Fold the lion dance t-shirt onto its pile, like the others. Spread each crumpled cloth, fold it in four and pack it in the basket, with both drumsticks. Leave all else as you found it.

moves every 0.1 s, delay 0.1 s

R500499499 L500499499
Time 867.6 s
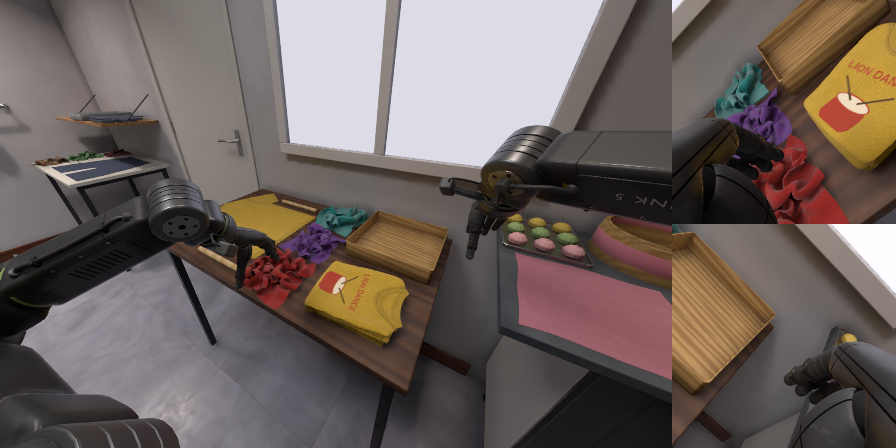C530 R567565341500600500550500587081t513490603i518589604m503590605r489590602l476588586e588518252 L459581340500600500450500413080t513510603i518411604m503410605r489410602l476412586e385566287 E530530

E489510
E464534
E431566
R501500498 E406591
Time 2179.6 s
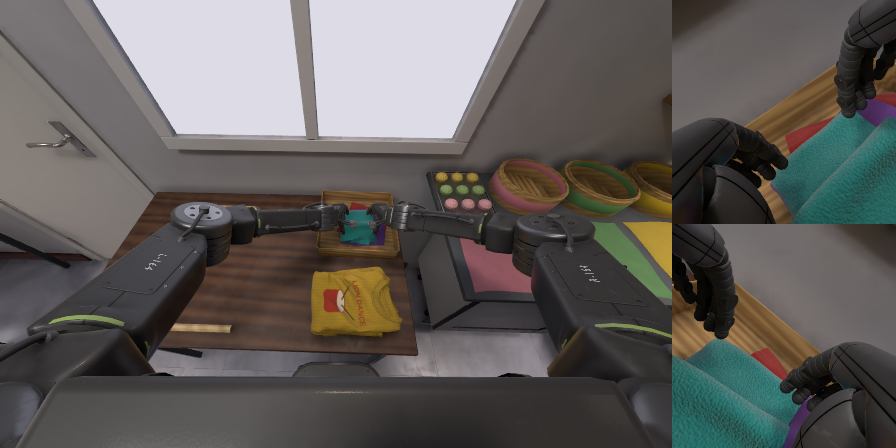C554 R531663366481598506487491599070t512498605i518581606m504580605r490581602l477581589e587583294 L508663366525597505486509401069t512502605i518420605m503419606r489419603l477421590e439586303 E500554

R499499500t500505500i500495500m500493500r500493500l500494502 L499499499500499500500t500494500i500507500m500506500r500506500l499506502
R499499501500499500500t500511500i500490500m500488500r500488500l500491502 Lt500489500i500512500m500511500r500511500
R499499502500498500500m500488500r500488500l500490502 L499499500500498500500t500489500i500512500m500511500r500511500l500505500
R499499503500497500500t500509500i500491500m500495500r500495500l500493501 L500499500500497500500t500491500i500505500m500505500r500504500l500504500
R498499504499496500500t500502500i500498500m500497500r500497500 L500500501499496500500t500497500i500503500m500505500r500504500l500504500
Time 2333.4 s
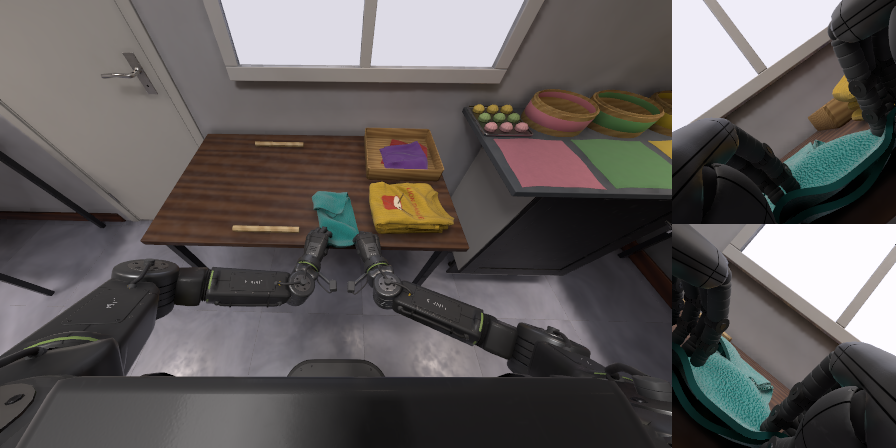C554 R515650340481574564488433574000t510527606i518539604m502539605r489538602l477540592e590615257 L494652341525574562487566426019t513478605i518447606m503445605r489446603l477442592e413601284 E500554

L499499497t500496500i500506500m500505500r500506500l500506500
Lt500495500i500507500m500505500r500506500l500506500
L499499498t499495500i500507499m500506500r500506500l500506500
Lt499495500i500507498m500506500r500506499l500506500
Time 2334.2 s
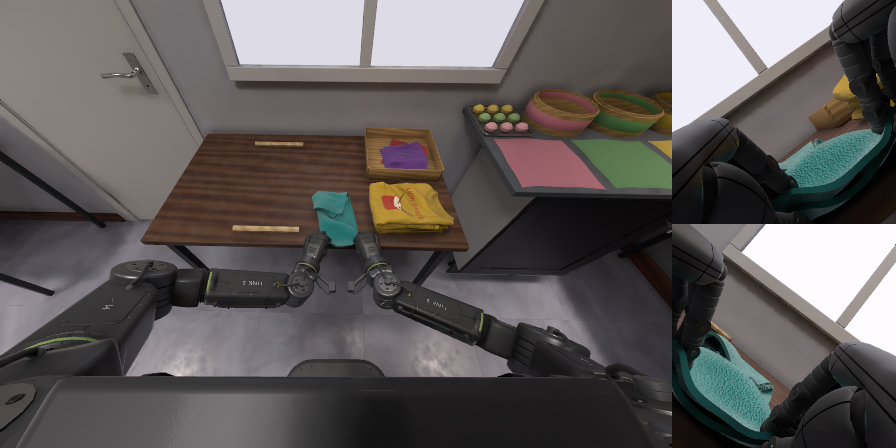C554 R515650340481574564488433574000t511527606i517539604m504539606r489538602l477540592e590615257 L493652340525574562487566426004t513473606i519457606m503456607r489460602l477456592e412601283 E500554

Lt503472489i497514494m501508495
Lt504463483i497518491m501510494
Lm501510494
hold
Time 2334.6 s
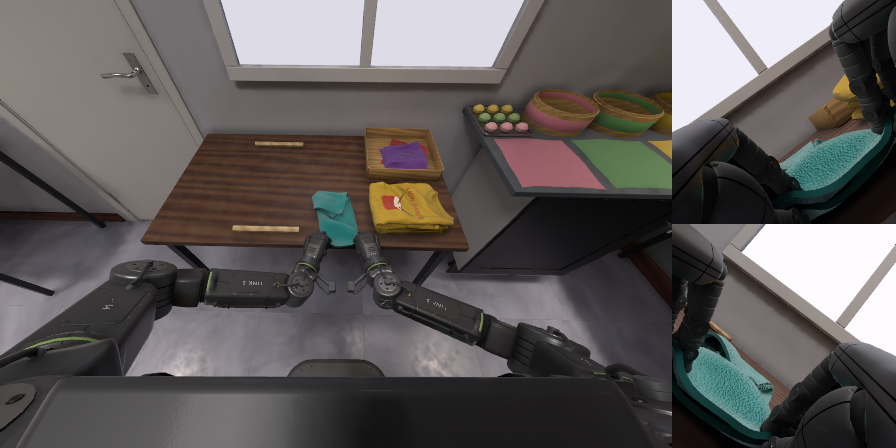C554 R515650340481574564488433574000t511527606i517539604m504539606r489538602l477540592e590615257 L493652340525574562487566426001t513471606i520458605m504457606r489462603l477460591e412601283 E500554

Lm499511494
hold
hold
hold
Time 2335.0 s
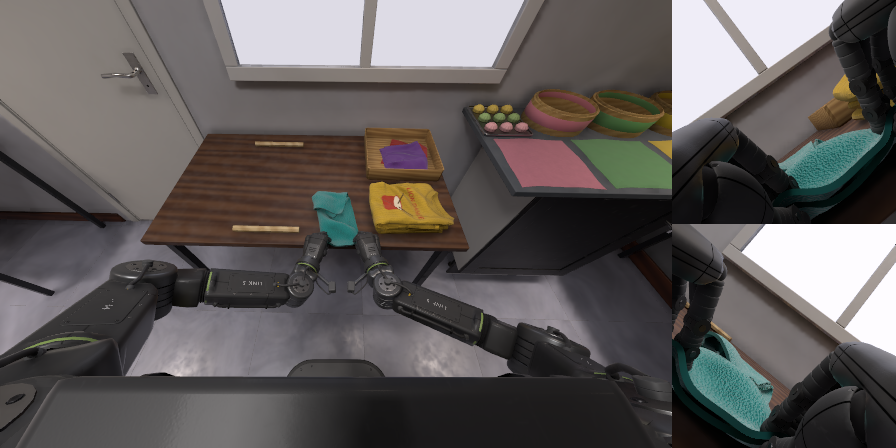C554 R515650340481574564488433574000t511527606i517538604m504539606r489538602l477540592e590615257 L493652340525574562487566426001t513470605i519457606m505457607r489462603l477460591e412601283 E500554

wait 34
R501492501499500500500 L499492501499500500500
R502484503498500500500 L499484502497500500500
R503475506496500500500 L498474504496500500500
R503469508495499500500 L497468506495500500500
R502464510494499500500 L497463508495500500500e488477511
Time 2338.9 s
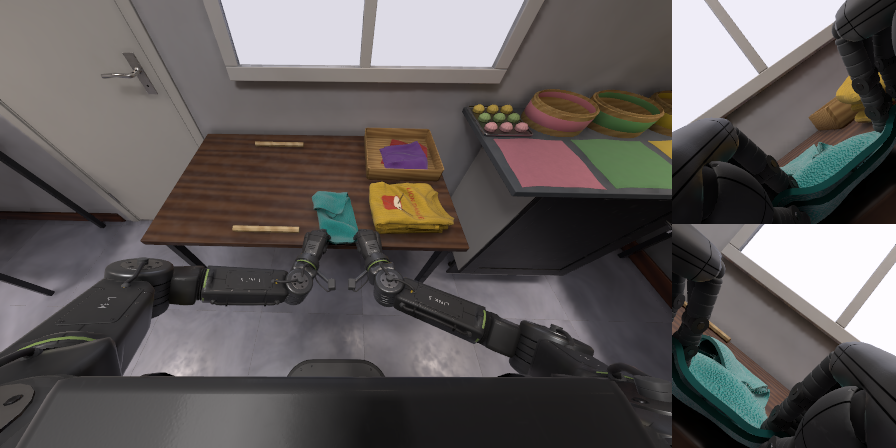C554 R515647341481576563488435575000t511527606i517539604m504539606r489538602l477540592e591614258 L493649341525575561486565425001t513470605i519457606m505457607r489462603l477460591e411599284 E500554

R502460512494499500500 L496459511495500500500
R501457515493500499500t504523492i499491496m500494497e509479527 L497456513494500500500
R500454517493500499500t504526490i498489495m500493496e507477531 L497453516493500500500
R500452520492500499500t504529488i498488494e505474534 L498451519492500500500
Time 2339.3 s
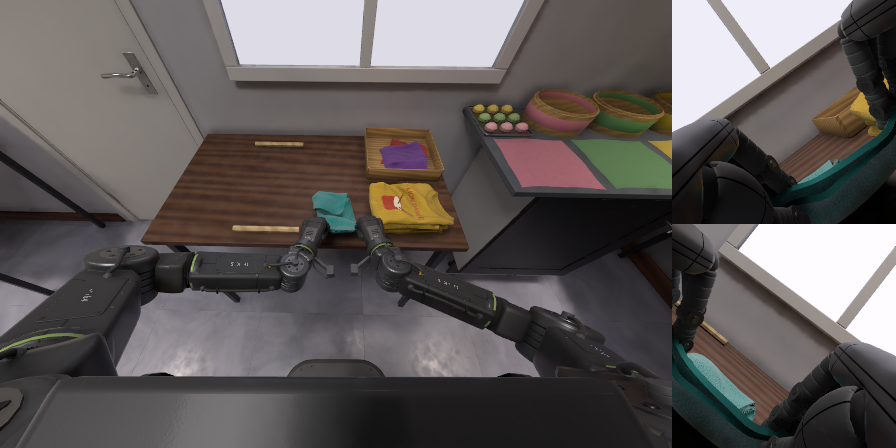C554 R516636344480579558487440579000t511527606i518539604m504539606r489538602l477540592e594609264 L492637344525579556486561422001t513470606i519457606m505457607r489462603l477460591e407593287 E500554

R500451522492500499500t505531486i498486493m501492495e503473535 L498449522491500500500
R499449523491500500500t505533484i496486492m502491495 L498448524491500500500
R499448524491500500500t505534484i497484492 L498447526491500500500
R499446524492500500500 L498446525491500500500i497519491e498459516
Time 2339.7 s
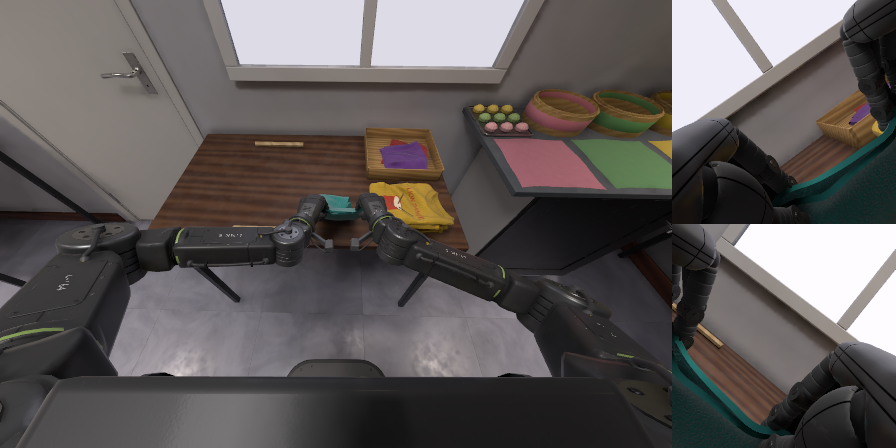C554 R516622350481584551487446583000t512528605i518539604m504539606r489538602l477540592e595601274 L492623350525583549486554417001t513470606i519457606m505457607r489462603l477460591e405583292 E500554

R500446523493500500500 L499445525492500500500e501458516
R501446522493500499500 L499445523493500500500e502459514
R501446521494500499500 L500445522494500500500e502461512
R501447520494500500500 L499446521494500500500e505463511
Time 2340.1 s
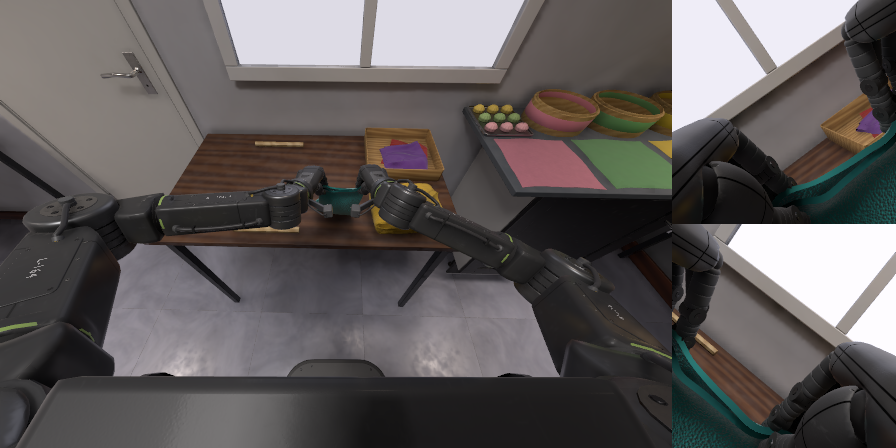C554 R515609357480587545487453587000t512528605i518539604m504539606r489538602l477540592e594593283 L492609356525587543486547413001t513471606i518457606m505457606r489462603l477460591e405571296 E500554

R501449519495500500500 L499448520495500500500e504465509
R501452518495500500500 L500450518495500500500e505466508
R501454516496500500500 L500453517496499500500
R501457515497500500500 L500456515496499500500
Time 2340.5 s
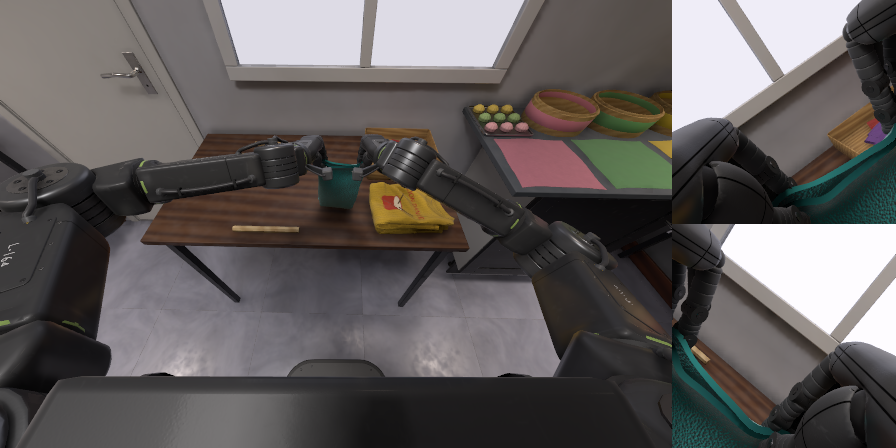C554 R515592363481590538487459590000t512528605i518539604m504539606r489538602l477540592e591584291 L492592363525589537486541410001t513471606i518457606m505457606r489462603l477460591e406560299 E500554

R502461513497500500500 L500460514
R502465511 L500464512498500500500
R502470509 L500470510498500500500
R501479506 L499479506
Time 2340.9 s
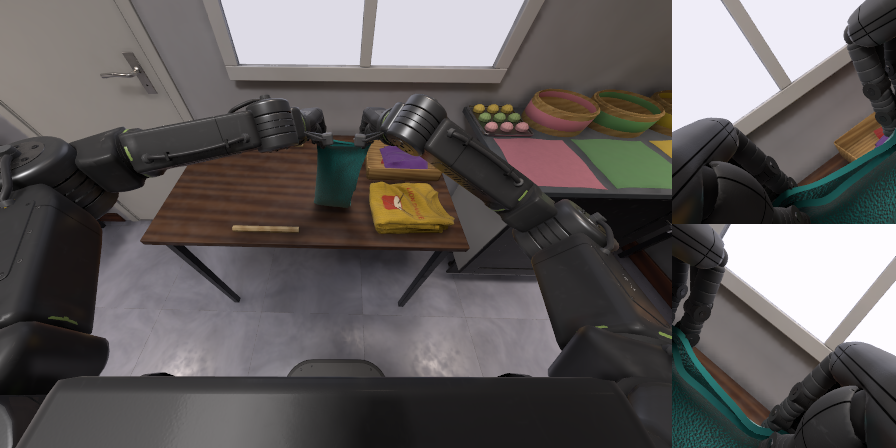C554 R515580368480592535487462592000t512528605i518539604m504539606r489538602l477540592e589577296 L492580368525591534486538408001t513471606i518457606m505457606r489462603l477460591e408553301 E500554

L499488503
L499494501
hold
R501499500
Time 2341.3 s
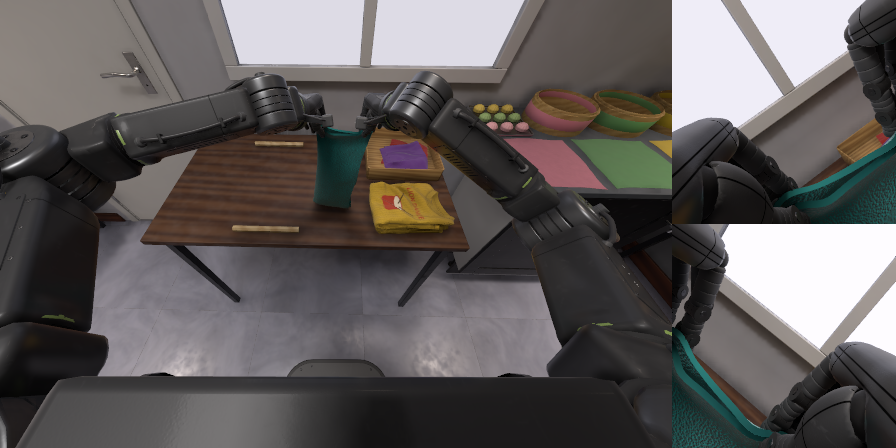C554 R516575369480592535487463592000t512528605i518539604m504539606r489538602l477540592e588574298 L492575369525591532486537408001t513471606i518457606m505457606r489462603l477460591e409550301 E500554

hold
hold
hold
hold
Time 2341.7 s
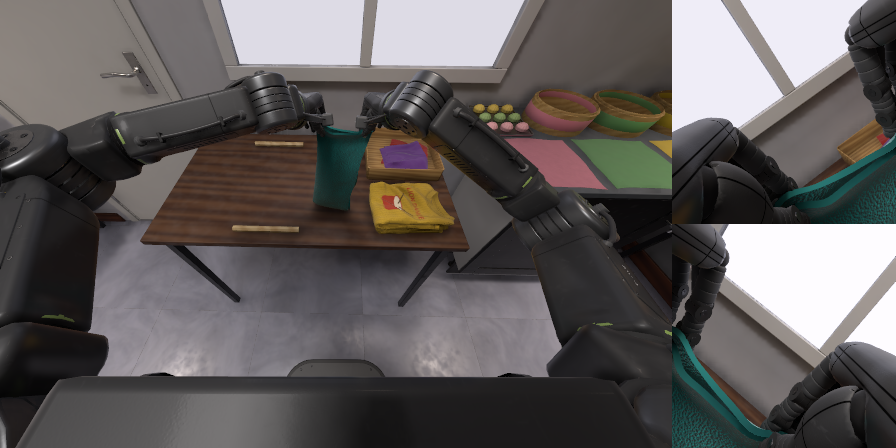C554 R516575369480592535487462592000t512528605i518539604m504539606r489538602l477540592e588574298 L492575369525591533486537408001t513471606i518457606m505457606r489462602l477460591e409550301 E500554

hold
hold
hold
hold
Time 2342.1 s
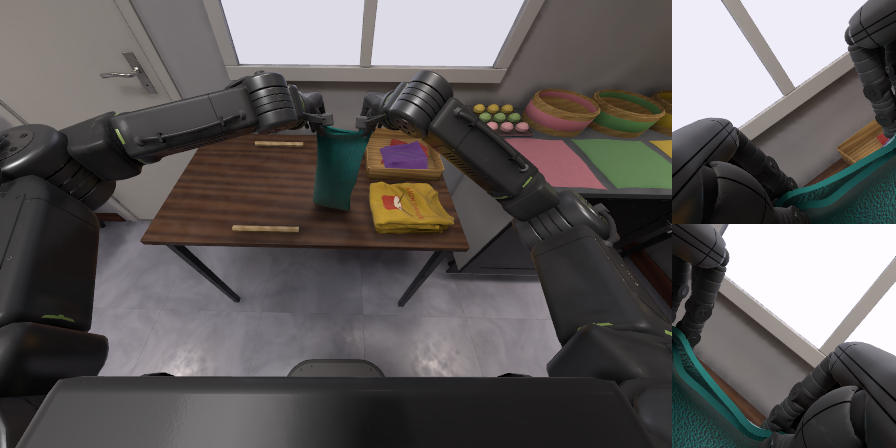C554 R516575369480592535487462592000t512528605i518539604m504539606r489538602l477540592e588574298 L492575369525591533486537408001t513471606i518457606m505457606r489462602l477460591e409550301 E500554

hold
hold
hold
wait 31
R501491499e503487502 L499492499
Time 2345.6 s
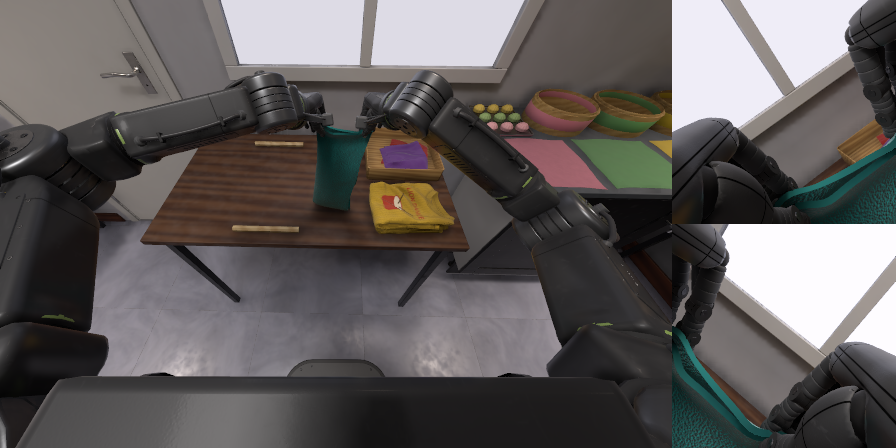C554 R516575369480592535487462592000t512528605i518539604m504539606r489538602l477540592e588574298 L492575369525591533486537408001t513471606i518457606m505457606r489462602l477460591e409550301 E500554

R502483498e505476504 L500484498
R503473496e508467504 L501474496
R505468494499501499500e508463504 L503468493
R507464492e512457501 L506463490
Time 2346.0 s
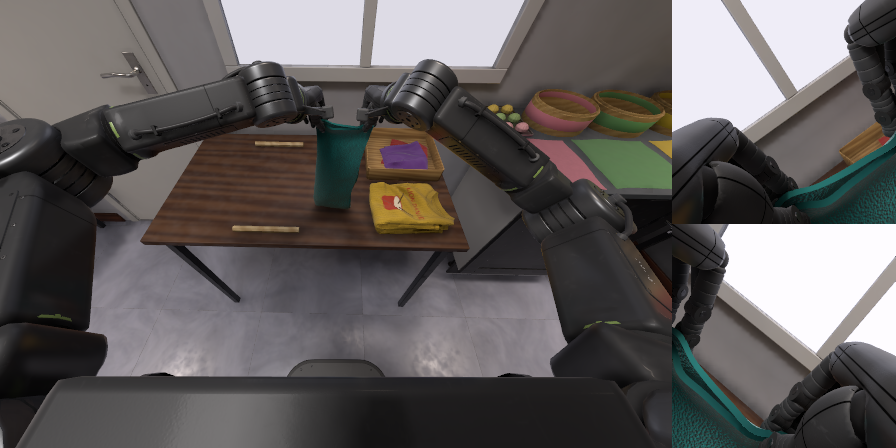C554 R516571369480592535487462592000t511528605i518539604m504539606r489538602l477540592e589570298 L492572369525591533486537408001t513471606i518457606m505457606r489462603l477460591e409548301 E500554

R509462489e512455499 L508462488
R511462487e515456495 L510462486501500500500e507479501
R513463484e516460491 L512464483e508479501
R516466482501500500500e519464487 L515467480e510481502
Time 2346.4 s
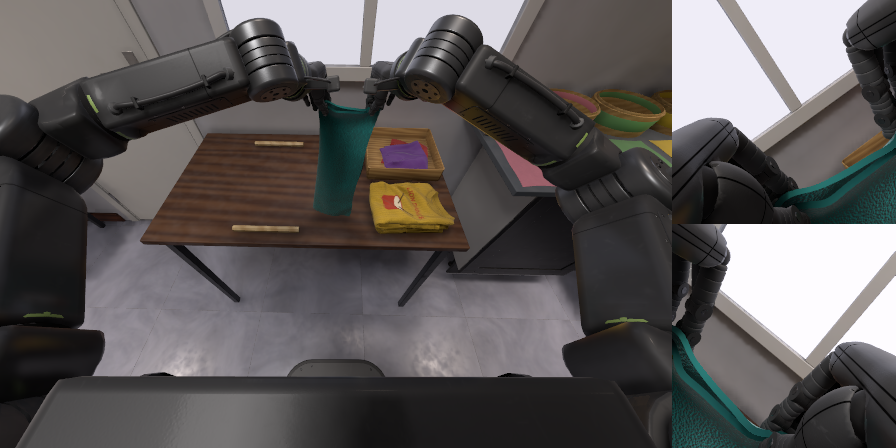C554 R518560366481592534487463592000t511528605i518539604m504539606r489538602l477540592e593556298 L494560366525591533487537408001t513471606i518457606m505457606r489462603l477460591e410542302 E500554

R518470478e521468483 L518470478501500500500e511481502
R521473477502500500500e524471480 L520473476502500500500e514477501
R522477475e524474477 L521477475e513472499
R521482476502500500500e523478476 L521481476502500500500e512470497
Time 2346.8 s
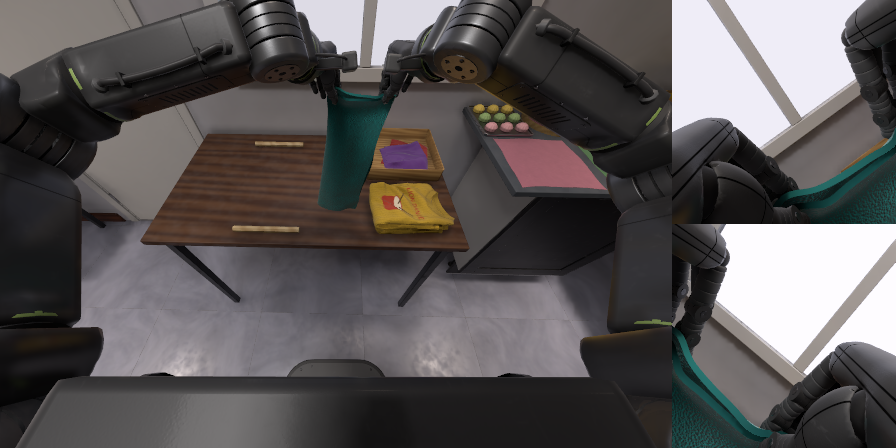C554 R523550360481591536487462591000t511528605i518539604m504539606r489538602l477540592e599546294 L500551360525590534487538409001t513471606i518457606m505457606r489462602l477460591e413536302 E500554

R519486478e520484479 L518486478502500500500e511470495
R513491485 L512490485
R508494491 L506495491
R503498496500500500500t504530486i498486493m500492495
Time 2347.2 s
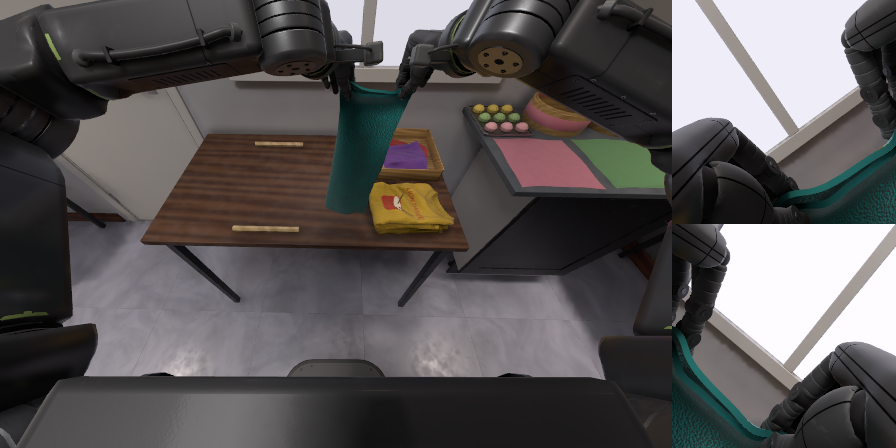C554 R529546354481591537487460591000t511528605i518539604m504539606r489538602l477540592e605541287 L505546354525590536487540410001t513471606i518457606m505457606r489462602l477460591e416527301 E500554

Rt503522492i499490496m500494497
Rt503520493i499491496
Rt503523491i499490495
Rt504526489i501488494m500493496
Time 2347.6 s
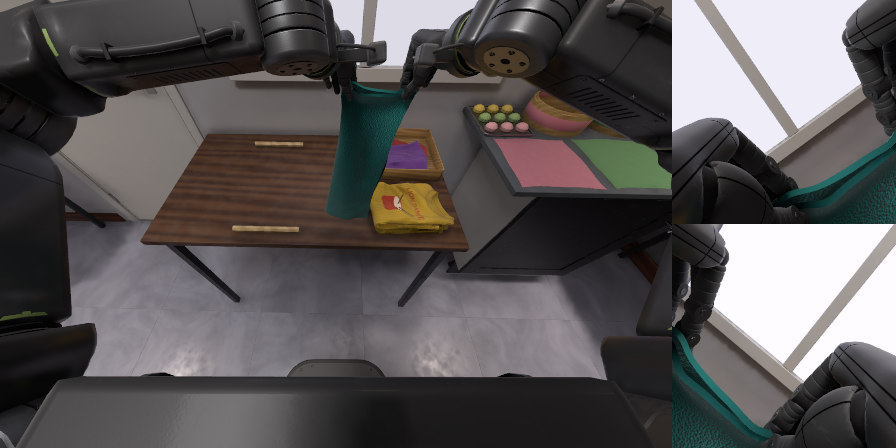C554 R529546354481591537487460591000t511528606i515539604m504539606r489538602l477540592e606541286 L506546354525590536487540409001t513471606i518457606m505457606r489462602l477460591e417526301 E500554

Rt504528489i500487494
Rt502520493i499491496m501495497
R499499499t502519493
hold
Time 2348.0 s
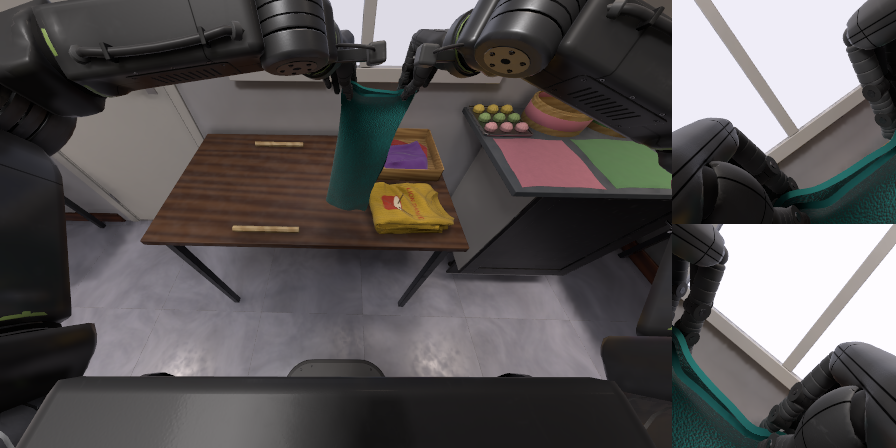C554 R529546354481591537487460591000t512527606i519538604m502539606r489538602l477540592e606541286 L506546354525590536487540409001t513471606i518457606m505457606r489462603l477460591e417526301 E500554

Ri497493497
hold
hold
hold
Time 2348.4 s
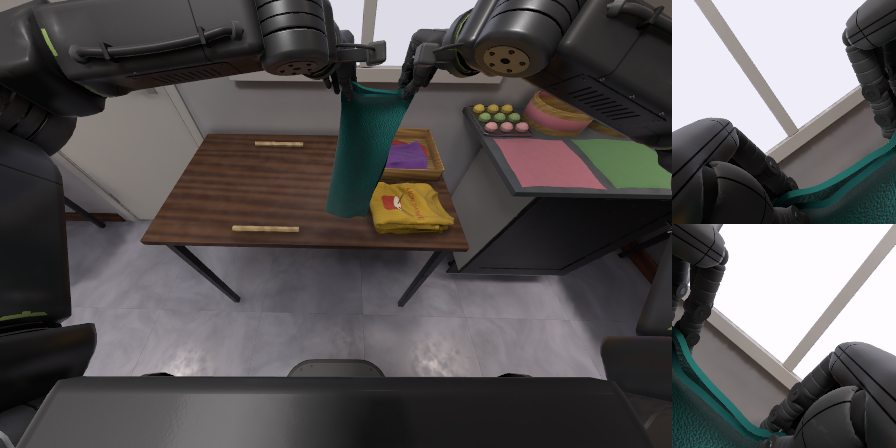C554 R529546354481591537487460591000t512527606i518539604m503539606r489538602l477540592e606541286 L506546354525590536487540409001t513471606i518457606m505457606r489462603l477460591e417526301 E500554

hold
hold
hold
hold
